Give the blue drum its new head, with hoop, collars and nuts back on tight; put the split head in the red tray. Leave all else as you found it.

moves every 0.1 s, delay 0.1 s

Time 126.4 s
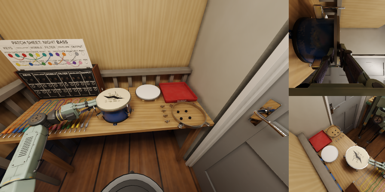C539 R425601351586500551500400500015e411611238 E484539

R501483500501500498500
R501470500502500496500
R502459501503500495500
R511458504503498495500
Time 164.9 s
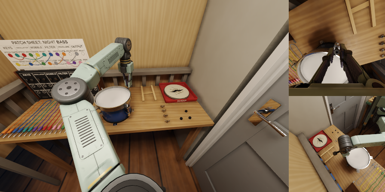C539 R471591392500600500596500471016e443552309 E484539

R500510500
R500509500
R500506500
hold
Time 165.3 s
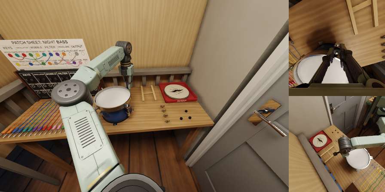C539 R471595392500600500596500471016e442553309 E484539

hold
R500500500500500500510
hold
hold
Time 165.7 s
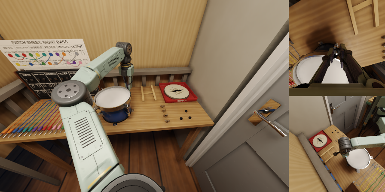C539 R471595392500600500596500471020e442553309 E484539

hold
hold
hold
R500491500
R502482500
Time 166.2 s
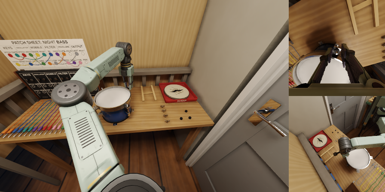C539 R471594392500600500596500471027e442553309 E484539

R511478495500503500500
R523481489500507500500
R539489482500513500500
R552497476500517500500
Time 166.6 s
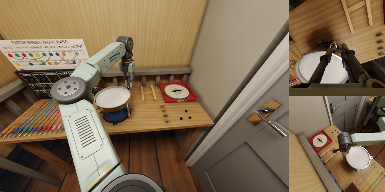C539 R478587389500600500594500465027e444549309 E484539

R561506472500519500500
R561512471499519500500
R561519471499519500500
R558524473499519499500
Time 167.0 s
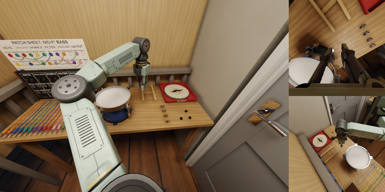C539 R502590378499600500581501441027e446549311 E484539

R557528474500518499500
R555529474500518499500
R556530473499518499500
R555529474499517499500
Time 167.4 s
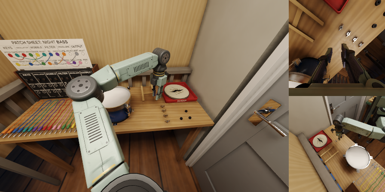C539 R525601367500600501563501422027e453554317 E484539

R556529474500517500500
R555529474500518500500
R554528475500518500500
R549526477500515499500
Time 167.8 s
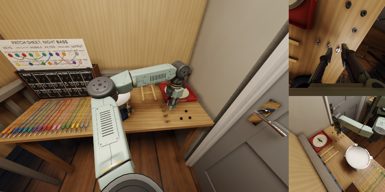C539 R551615355499600500538501408027e467559325 E484539

R536519483500511499500
R524512489500508499500
R511506495
hold
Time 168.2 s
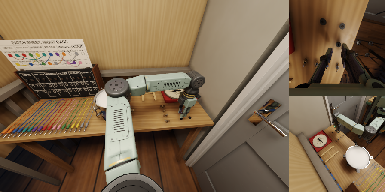C539 R562620350500600500527500404027e475562328 E484539

hold
hold
R500507500
R499515500
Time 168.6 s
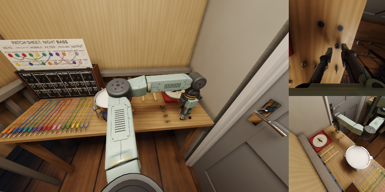C539 R562621350500600500527500404027e475562328 E484539

R499520500
R499518500500500500488
R499512500
hold
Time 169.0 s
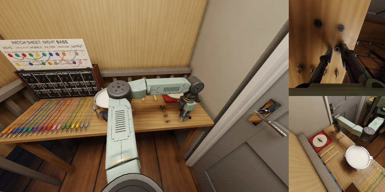C539 R562629350500600500527500404020e474566329 E484539

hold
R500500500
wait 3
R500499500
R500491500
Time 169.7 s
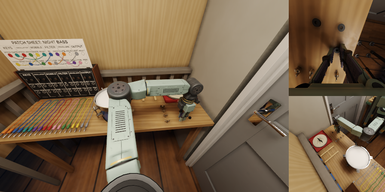C539 R562629350500600500527500404017e474566329 E484539

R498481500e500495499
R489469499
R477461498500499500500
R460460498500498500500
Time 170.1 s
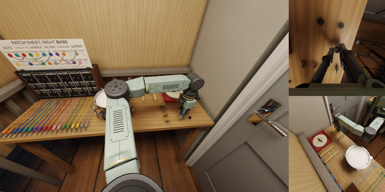C539 R557617349500600501528500404017e470561326 E484539

R447467497499497500500
R439470497499497500500
R438470496499497501500
R440471496500497501500
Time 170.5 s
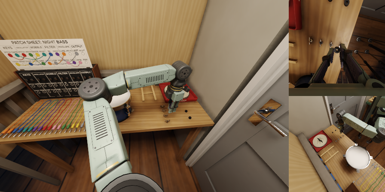C539 R532602348500600500532500405017e451555316 E484539

R440471496500497501500
R438471496499497500500
R439471496499497500500
R437474497499497501500
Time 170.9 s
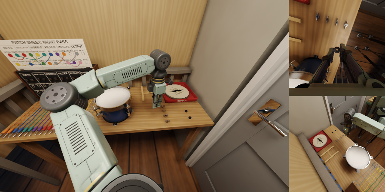C539 R510592346501600500536500407017e434553301 E484539

R436478496499497501500e470487456
R434484496499497501500e471491455
R434490496500497501500e474497457
R434496496500497500500e478496455
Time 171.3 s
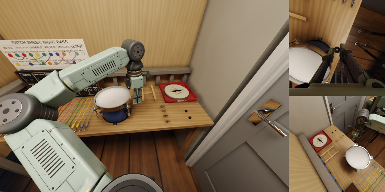C539 R483584344500600500539500408017e422550284 E484539

R432499496500497500500e480497455
R431500496500497501500
R433501496500497501500e488500465
R432501497500496501500e492495465
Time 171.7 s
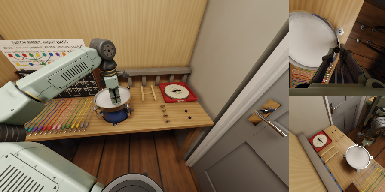C539 R452584342500600500544500410017e415550266 E484539

R436500496500497501500e494498472
R445502496500497501500e494504481
R457506498
R475510499
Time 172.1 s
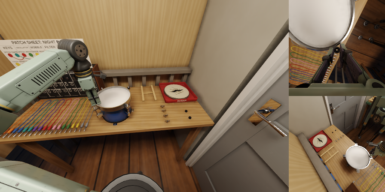C539 R432585341500600500547500412017e412551257 E484539

R489513500
R497510500
hold
hold
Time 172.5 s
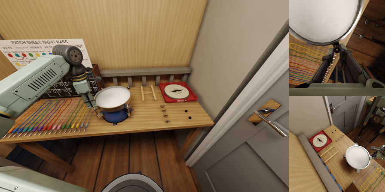C539 R429589341500600500547500412017e411553256 E484539

hold
R501503501
R501507501
R501511500
R500512499
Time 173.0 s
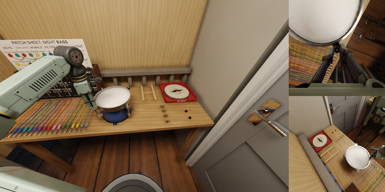C539 R430591341500600500547500412017e411555256 E484539

R500511500
R500509500
R500505500
R500502500
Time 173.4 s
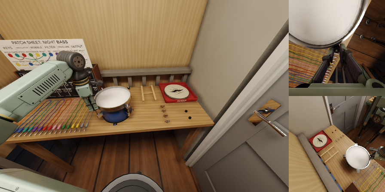C539 R430595341500600500547500412017e410556255 E484539

hold
hold
R500500500500499500509
hold
hold
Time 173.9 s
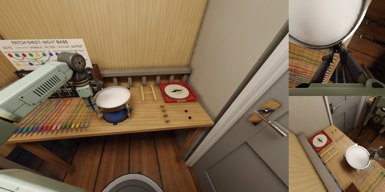C539 R430595341500600500548500412021e410556255 E484539

hold
hold
hold
R500492500
R502484500500501500500
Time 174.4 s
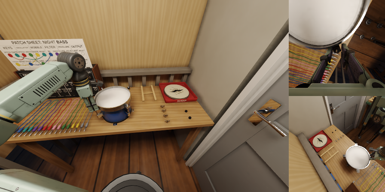C539 R430594341500600500548500412026e410556255 E484539

R510478501500502500503
R522480502500503500500
R539486503500506500500
R553495503500508500500
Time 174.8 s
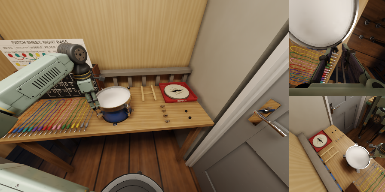C539 R441586342500600500542501409029e412551259 E484539

R563500504500510500500
R566501504499510499500
R566500504499510499500
R566500504500510499500
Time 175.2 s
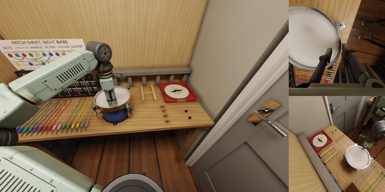C539 R464586343500600500530500405029e417548270 E484539

R566501505500510500500
R564503505500509499500
R564507505500510499500
R565511504500510499500
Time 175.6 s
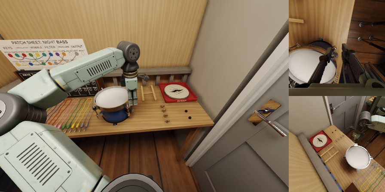C539 R495588346499600500515500401029e426545286 E484539

R563516504500509499500
R562521504500509499500
R560523504501509499500e534509540
R561524504501509500500e537520544
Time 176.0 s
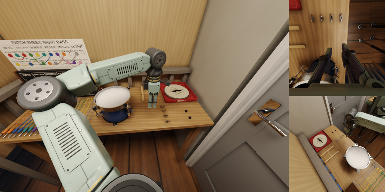C539 R517595347500600500503500400029e439545303 E484539

R560524504500509500500
R561526504500510499500
R561525505501509499500
R561525505501509499500
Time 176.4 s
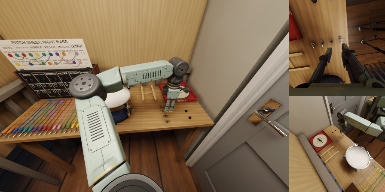C539 R542606349499600500490500400029e458552319 E484539

R560525505500509499500
R559524505500509499500
R557523504501509499500
R553521504501508499500
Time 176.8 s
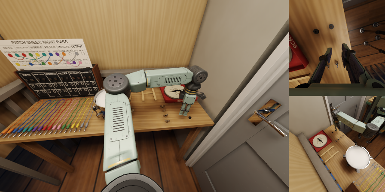C539 R567615350499600499477499403029e480557328 E484539

R540517504501506499500
R524510503501504499500
R511505502
R503501501
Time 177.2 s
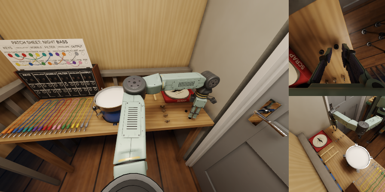C539 R579621351500600500471500404029e491560330 E484539

R500500501500500500500
hold
hold
R499507501
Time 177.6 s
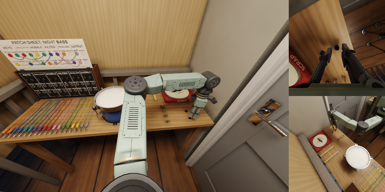C539 R579621351500600500471500404029e491560330 E484539

R499515501
R499520501
R500519501500500500485
R500512500
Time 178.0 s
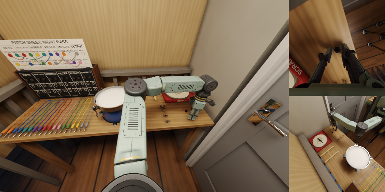C539 R579627352500600500471500404028e491563331 E484539

R500505500
hold
R500500500
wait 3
R500499500
R500492500
